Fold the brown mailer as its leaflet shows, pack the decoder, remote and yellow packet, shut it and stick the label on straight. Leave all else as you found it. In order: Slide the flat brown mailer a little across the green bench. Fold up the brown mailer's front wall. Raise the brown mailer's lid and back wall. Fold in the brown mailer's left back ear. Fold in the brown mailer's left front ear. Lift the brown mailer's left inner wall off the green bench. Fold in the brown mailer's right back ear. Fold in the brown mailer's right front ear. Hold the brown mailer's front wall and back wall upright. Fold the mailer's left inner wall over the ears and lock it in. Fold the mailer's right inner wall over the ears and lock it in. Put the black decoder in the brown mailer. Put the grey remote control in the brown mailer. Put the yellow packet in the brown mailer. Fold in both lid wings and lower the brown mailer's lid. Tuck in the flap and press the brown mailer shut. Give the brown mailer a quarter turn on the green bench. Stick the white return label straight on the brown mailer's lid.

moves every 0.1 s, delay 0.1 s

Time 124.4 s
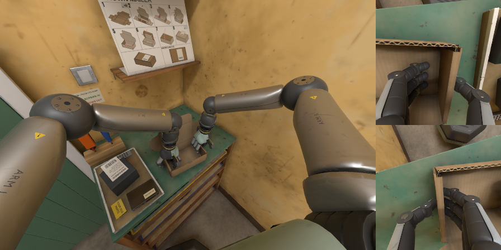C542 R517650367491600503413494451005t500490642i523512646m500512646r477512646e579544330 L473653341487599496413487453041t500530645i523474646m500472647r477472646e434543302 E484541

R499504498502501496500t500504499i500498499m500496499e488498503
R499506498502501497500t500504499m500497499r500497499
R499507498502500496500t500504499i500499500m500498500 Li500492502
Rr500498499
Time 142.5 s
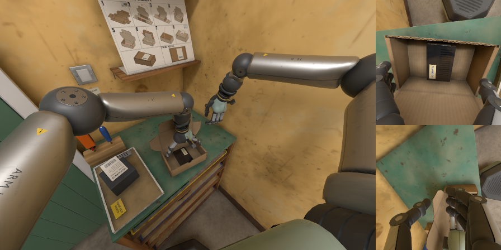C542 R527605383473594522537531412030t500475645i523523647m500523647r477522647e600526315 L493636353501600504413503450126t500596631i523402632m500402632r477401631e442539301 E484541

Lt500507494
Lt500504496
L498494495t500497502i500505503m500505503r500504502
L496485489t500492507i500510506m500510506r500508505
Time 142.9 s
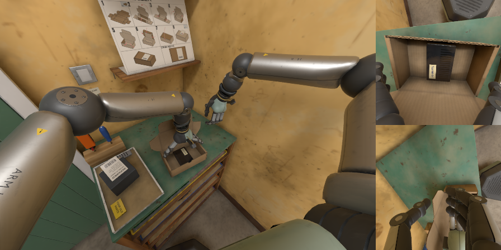C542 R527606383473594522537531412030t500475645i523523647m500523647r477522647e600526315 L493635352501600504413503450126t500601626i523401631m500401631r477403632e441538301 E484541

L491474482500499500500t500489509i500512507m500512507r500510506e483479495
L485464475t500489509i500512507m500512507r500511507
L479459471499499500500t500489509i500511508m500511508r500511508
L472460471499498500500t500490508i500511508m500511508r500511508e469466483
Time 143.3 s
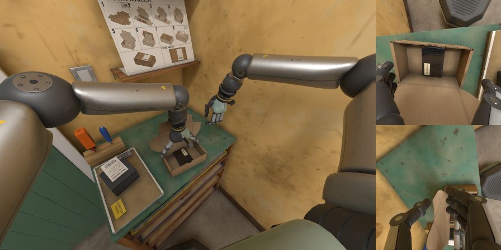C542 R527606383473594522537531412030t500475645i523523647m500523647r477522647e600527315 L486620342501600504414503449126t500589636i523415640m500415640r477415640e430528298 E484541

L466463475499498500500t500489507i500511507m500511507r500511507e469465479
L460467478498498501500t500488507i500511506m500511506r500512506e467472478
L456473481498498501500t500488505i500511503m500511503r500512503e468474476
L451477485499497500500t500490504i500512502m500512502r500512502e467477474
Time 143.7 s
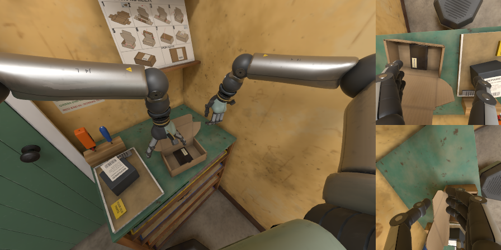C542 R528606383473594522537531412030t500475645i523523647m500523647r477522647e600526315 L471608335500600503416502446126t500578643i523426646m500426646r477427646e414514287 E484541

L449483488499497500500t500492502i500510501m500510501r500510501
L446488491498498501500i500509500m500509500r500509500
L446493494498498501500t500495500i500504500m500505500r500504500
L446498497499497501500t500493500i500504500m500504500r500504500e473500482
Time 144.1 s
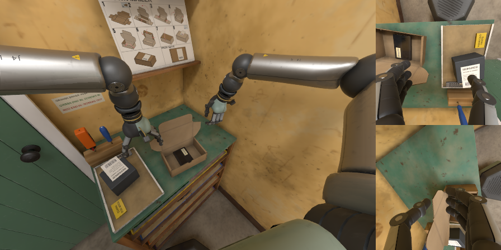C542 R528606383473594522537531412030t500475645i523523647m500523647r477522647e600527315 L446603331500600501418501443113t500569645i523438647m500439647r477439647e399510277 E484541

L446504501499497501500t500490500i500504500m500503500r500503500e477503485
L447511505499497501500t500497501i500501500m500501500r500501500e481508491
L450518508499497501500t500495501i500505500m500505500r500504500e484513497
L454525511499497501500t500500499i500501500m500502500r500501500
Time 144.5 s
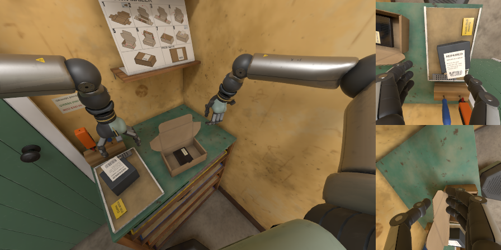C542 R528606383473594522537531412030t500475645i523523647m500523647r477522647e600527315 L423609334499600499421499439103t500563646i523442647m500442647r477442647e390513272 E484541

L460531515t500496499m500501500
L466537518500498501500t500497500i500502500m500502500r500502500
L474539518500498501500t500490501i500506500m500505500r500506500
L484538517500498501500t500499500i500499500m500499500r500500499
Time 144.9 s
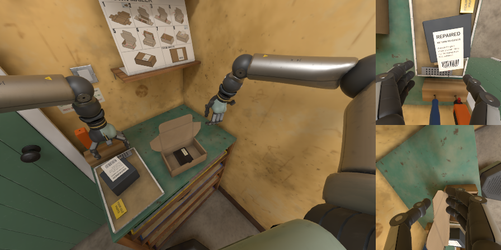C542 R528606383473594522537531412030t500475645i523523647m500523647r477522647e600527315 L410626342498600498423497437094t500558646i523445647m500445647r477445647e388523276 E484541

L491530514i500498500r500498500
L497519508t500503499
L500510504501499500500
L501507502
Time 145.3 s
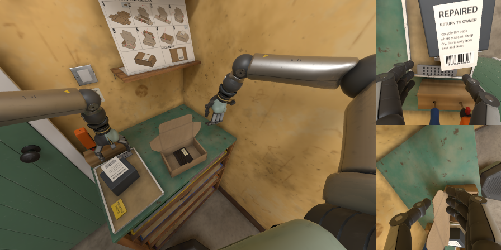C542 R528606383473594522537531412030t500475645i523523647m500523647r477522647e600527315 L409634346498600498424497436100t500560645i523443647m500442647r477442647e389530281 E484541

L500507503e503512507
L500508503e502515507
L500509503e503513507
L500508503500500500500e505509507
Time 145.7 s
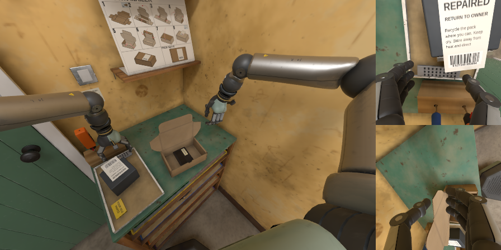C542 R528606383473594522537531412030t500475645i523523647m500523647r477522647e600527315 L409637348498600498424497436100t500560645i523443647m500442647r477442647e390534283 E484541

L500508503e506508507
L500508502
L500506501
hold
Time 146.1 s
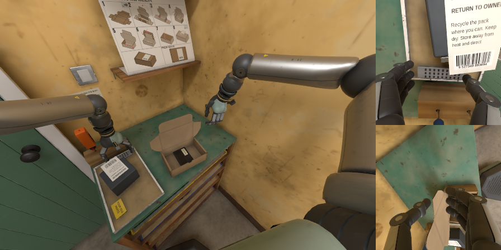C542 R528606383473594522537531412030t500475645i523523647m500523647r477522647e600527315 L409641349498600498424497436100t500560645i523443647m500442647r477442647e391537285 E484541

hold
hold
L499508499
L498517500
L499519500
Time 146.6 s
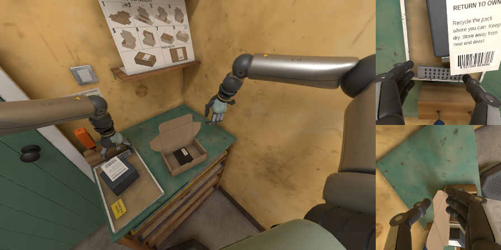C542 R528606383473594522537531412030t500475645i523523647m500523647r477522647e600527315 L408644350498600498424497436100t500560645i523443647m500442647r477442647e391539286 E484541

L500514500
L500507499
hold
hold
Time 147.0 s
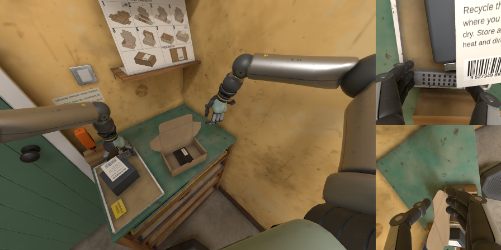C542 R528606383473594522537531412030t500475645i523523647m500523647r477522647e600527315 L408648350498600498424497436100t500560645i523443647m500442647r477442647e391542286 E484541

hold
hold
L499500499
L500501498
L500501498
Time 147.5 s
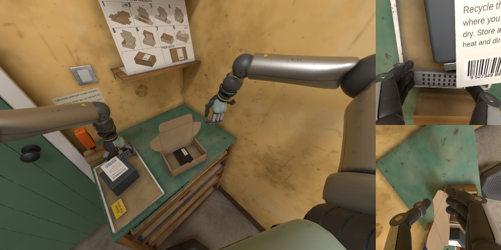C542 R528606383473594522537531412030t500475645i523523647m500523647r477522647e600527315 L408648350498600498424497436100t500560645i523443647m500442647r477442647e391542286 E484541

L499501498
L497501496
L494501494
L493501492m500501500r500501500
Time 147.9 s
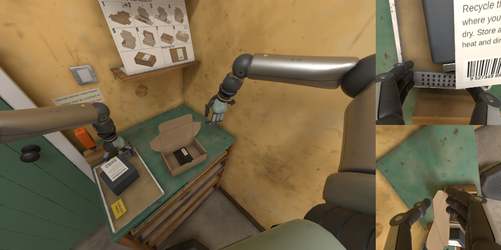C542 R528606383473594522537531412030t500475645i523523647m500523647r477522647e600527315 L408649349498600499424498436101t500560645i523443647m500440646r477441647e390542285 E484541

L492501492m500502500
L492501492m500503500r500503500
L492501492
Lm500504501r500504501
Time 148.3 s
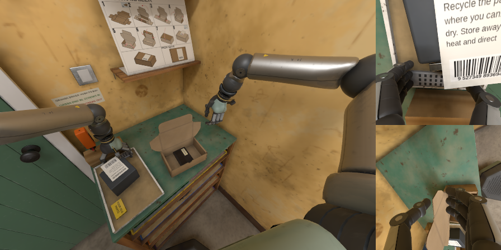C542 R528606383473594522537531412030t500475645i523523647m500523647r477522647e600527315 L405649347498600499423498436102t500559645i523443647m500440646r477440646e387542283 E484541

Lm500504501r500504501
L498500498m500505501
Lr500505501
Lm500505501
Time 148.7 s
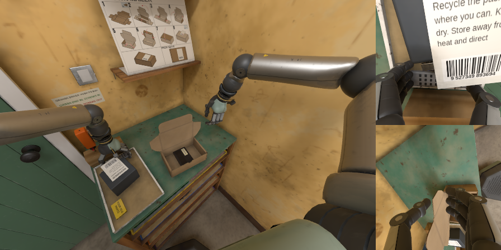C542 R528606383473594522537531412030t500475645i523523647m500523647r477522647e600527315 L404649346498600499423498436101t500560645i523443647m500441646r477441646e387542283 E484541

L499499499500500500500m500505501r500505501
L499497498
L499496497499499501500t500502500i500497500m500502501r500501501e502502502
Lt500506500i500494500m500495501r500495500e501505502
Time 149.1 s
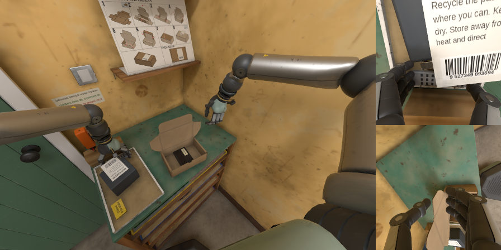C542 R528606383473594522537531412030t500475645i523523647m500523647r477522647e600527315 L404648346498600499423498436098t500560645i523443647m500444647r477444647e386541282 E484541

L499499499500501500500t500509500i500491500m500489500r500489500
L499500499t500511500i500489500m500487499r500487499
L499501498501501499500t500508501i500489500m500487499r500487499
Lt500509499i500489498m500488497r500488497
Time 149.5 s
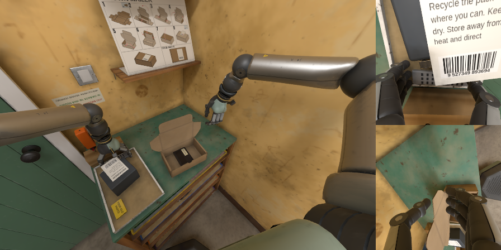C542 R528606383473594522537531412030t500475645i523523647m500523647r477522647e600527315 L404648346498600499423498436123t500571645i523429647m500430647r477430647e385543282 E484541

L499500499t500511496i500490496m500489496r500489496
L499500499500501499500t500514493i500490494m500489494r500489494
L499501499501502499500i500492495m500491495r500491495
hold
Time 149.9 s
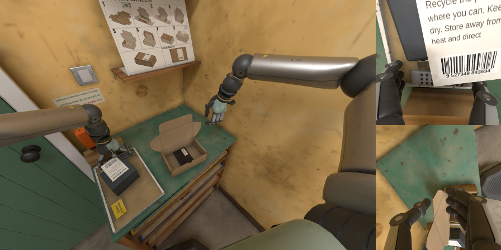C542 R528606383473594522537531412030t500475645i523523647m500523647r477522647e600527315 L403649346499600499422499437126t500582642i523419643m500419642r477419642e385543281 E484541

L499500498
L499500498500501499500
L499501499
L499501499501501499500
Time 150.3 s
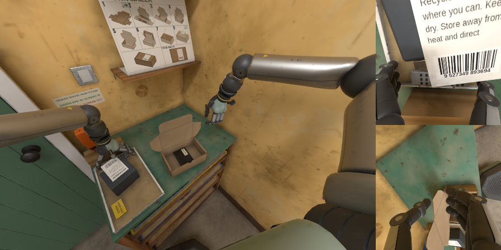C542 R528606383473594522537531412030t500475645i523523647m500523647r477522647e600527315 L403649346501600500421500438126t500587638i523416640m500415640r477415640e384543281 E484541

hold
L499500498501501500500
L499500499501501500500
L499501499501501499500
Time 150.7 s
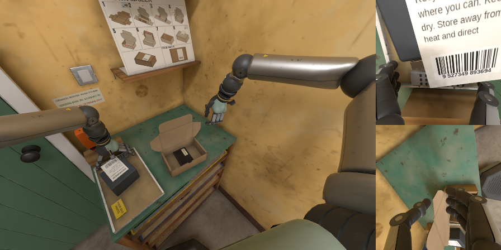C542 R528606383473594522537531412030t500475645i523523647m500523647r477522647e600527315 L403650346501600501420501440126t500587638i523416640m500415640r477415640e383543280 E484541

hold
L499500499500501499500
L499500499
L499500498500501500500
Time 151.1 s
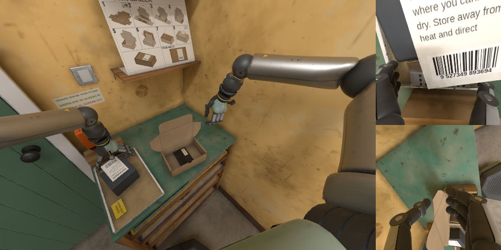C542 R528606383473594522537531412030t500475645i523523647m500523647r477522647e600527315 L402650346502600501420503441126t500587638i523416640m500415640r477415640e383544280 E484541

hold
hold
hold
L500501500
L501503500
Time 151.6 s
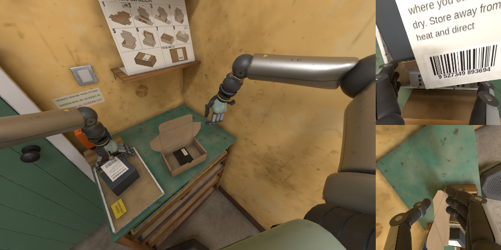C542 R528606383473594522537531412030t500475645i523523647m500523647r477522647e600527315 L402650346502600501419503441126t500587638i523416640m500415640r477415640e383544280 E484541

L501504499
L500504500
L500504500
L500503499
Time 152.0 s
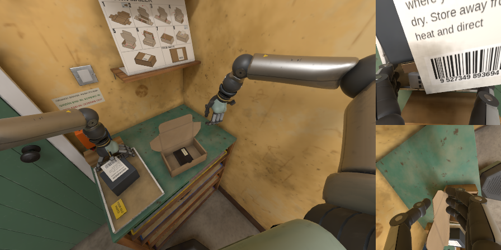C542 R528606383473594522537531412030t500475645i523523647m500523647r477522647e600527315 L403653346502600501419503441126t500587638i523416640m500415640r477415640e383545281 E484541

L500503499
L500503499t500499500
L500499499
hold
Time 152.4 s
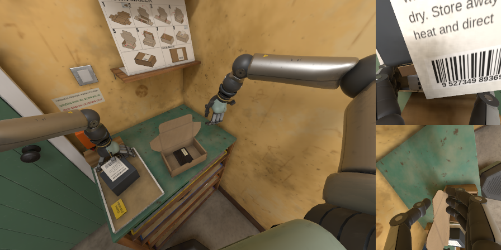C542 R528606383473594522537531412030t500475645i523523647m500523647r477522647e600527315 L402653347502600501419502441126t500588638i523416640m500415640r477415640e384546281 E484541

Lt500498501
hold
hold
hold
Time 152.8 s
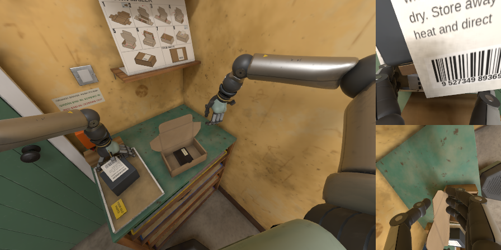C542 R528606383473594522537531412030t500475645i523523647m500523647r477522647e600527315 L403653347502600501419502441126t500587638i523416640m500415640r477415640e383546281 E484541

L500499499i500501501m500501501r500501501
L500498499t500496502i500505503m500505503r500505503
Lt500493505i500506504m500506504r500508505
L500497499t500490506i500506503m500506503r500506503
Lt500491506i500506503m500506503r500505503
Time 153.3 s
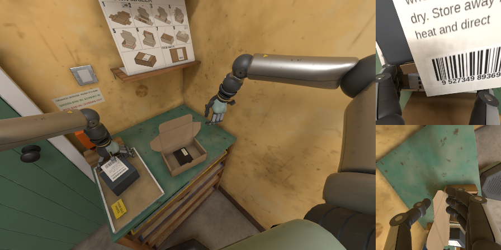C542 R528606383473594522537531412030t500475645i523523647m500523647r477522647e600527315 L403652347502600501419502441126t500583641i523421644m500420643r477421644e383545281 E484541

L500498499t500500499i500505503m500506503r500505503
L500498499t500498501i500501501m500501501r500501501
L500498499t500493502i500503501m500503501r500503501
Lt500491504i500504501m500503501r500504501
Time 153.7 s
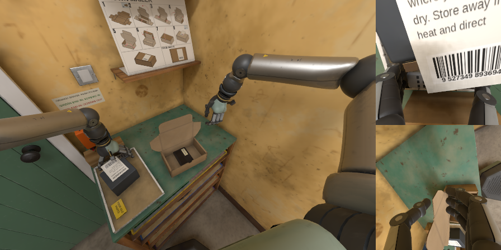C542 R528606383473594522537531412030t500475645i523523647m500523647r477522647e600527315 L403652347502600501419503441126t500580642i523424646m500424646r477424646e383545281 E484541

L500498498t500491504i500505502m500504502r500505502
Lt500491504i500505502m500506503r500505502
Lm500507503r500505502
Li500503501
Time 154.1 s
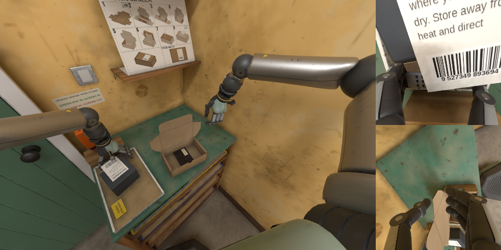C542 R528606383473594522537531412030t500475645i523523647m500523647r477522647e600527315 L403651346502600501419502441126t500576644i523431648m500425646r477427647e383545281 E484541

Lt500491504i500503501m500509503r500507502
hold
Li500502500r500506502
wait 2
L499493499
L500485499
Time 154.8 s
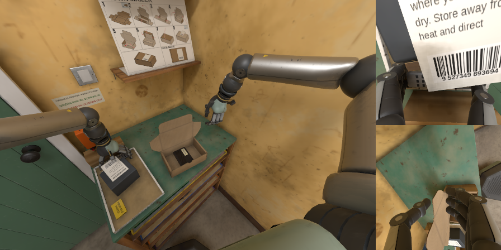C542 R528606383473594522537531412030t500475645i523523647m500523647r477522647e600527315 L403651346502600501419502441126t500576645i523434648m500426646r477427647e383544280 E484541

L500473499
L501464498
L501459498
L502460497
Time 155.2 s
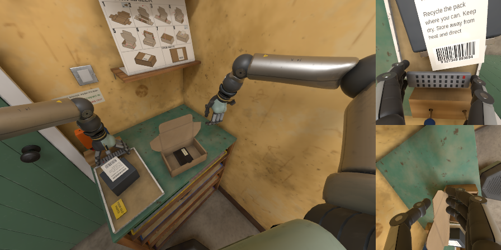C542 R528606383473594522537531412030t500475645i523523647m500523647r477522647e600527315 L403635346502600502419503441126t500576645i523434648m500426646r477427647e382537278 E484541

L511459490e500477491
L521459482e499476489
L529460479500501500500e501478491
L535463481500502500500e507475494
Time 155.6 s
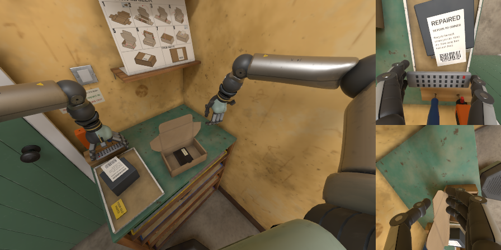C542 R528606383473594522537531412030t500475645i523523647m500523647r477522647e600527315 L413617340502600502418503442126t500576645i523434648m500426646r477427647e381527273 E484541

L540466484500502500500e514472498
L543470486500502500500e518474502
L546475490500502500500e523475505
L549480493500503500500e527479509
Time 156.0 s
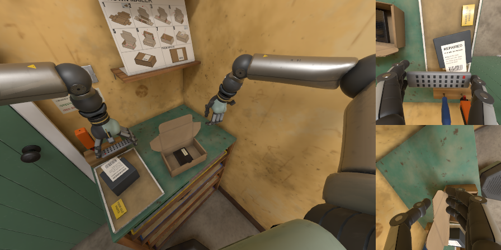C542 R528606383473594522537531412030t500475645i523523647m500523647r477522647e600527315 L429606335502600503417503444126t500576645i523434648m500426646r477427647e388515272 E484541

L550485495500503500500e529487514
L552489498500504500500t500492503r500507502e530492518
L553494501500504500500e533496521
L552500504500503500500e535501522
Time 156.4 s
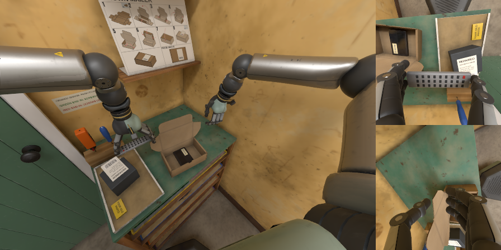C542 R528606383473594522537531412030t500475645i523523647m500523647r477522647e600527315 L452602335501600503414502449126t500576645i523434648m500426646r477428647e401511279 E484541

L551507507500503499500e537505523
L550513509501503499500
L547519511501503500500
L543524512501503500500
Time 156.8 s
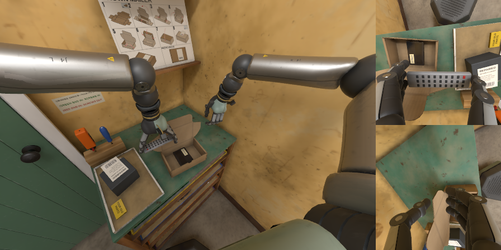C542 R528606383473594522537531412030t500475645i523523647m500523647r477522647e600527315 L474607339501600503412502453126t500576645i523434648m500426647r477428647e418514289 E484541

L539529515501503500500
L535535517501503500500
L529539518
L523541517501501500500
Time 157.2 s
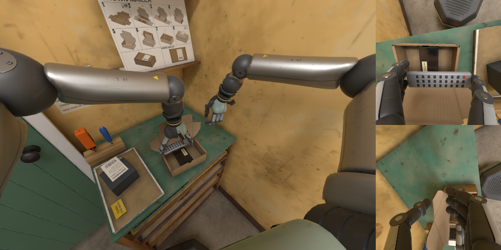C542 R527606383473594522537531412030t500475645i523523647m500523647r477522647e600527315 L489622346501600503410502456126t500576645i523434648m500426647r477428647e434525297 E484541

L517540515
L510538511501501499500
L504534506
L499530502
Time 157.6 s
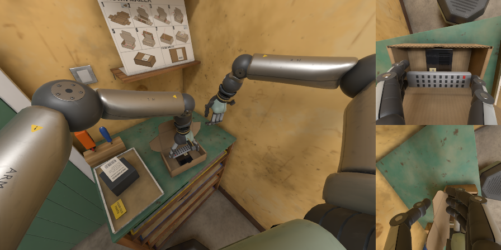C542 R527606383473594522537531412030t500475645i523523647m500523647r477522647e599527315 L495640351501600503410503457126t500576645i523434648m500426647r477428647e443538301 E484541

L498525501
L498522500
L498516499
L499509499t500494502m500506502r500505502
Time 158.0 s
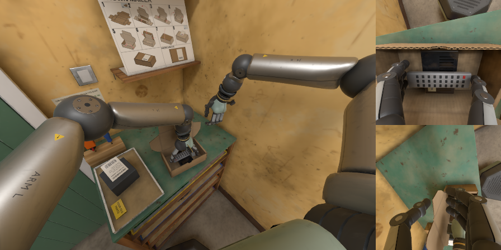C542 R527606383473594522537531412030t500475645i523523647m500523647r477522647e600527315 L495650352502600503410503457126t500576645i523434648m500426647r477428647e444544302 E484541

L499504498t500498501m500502501r500502501
Lt500499500m500499500r500499500
Lt500501500i500499500
Li500498500m500499500r500499500
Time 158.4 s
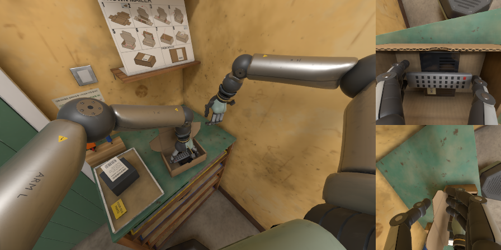C542 R527606383473594522537531412030t500475645i523523647m500523647r477522647e600527315 L495651352502600504410503457126t500579644i523433648m500424646r477426646e444545302 E484541

Lt500501500i500498500m500500499r500499500
Lt500502498i500497499m500498498r500497498
Lt500505496i500491496m500494496r500494497
Li500489495
